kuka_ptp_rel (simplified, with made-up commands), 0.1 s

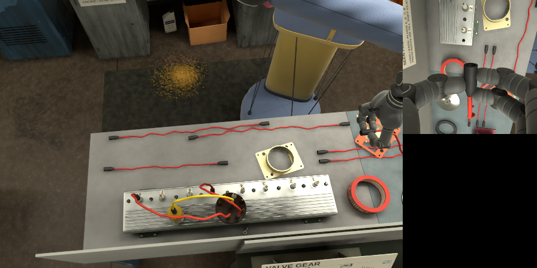R joints 120 2 -98 103 -76 22 -13, 633 231 407, 9 2 -100, -90 -43 -9, 8, tips 0 -16 157, 15 16 159, -15 14 159. Torso joints 768. Base. Camera 1197 -87 1350, -38 -17 -91, -35 94 -3

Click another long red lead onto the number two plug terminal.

PTP_REL {A1 1.44, A2 0.33, A3 0.96, A4 -0.56, A5 -0.95, A6 1.36, A7 -0.69}
GRIP(0.0)
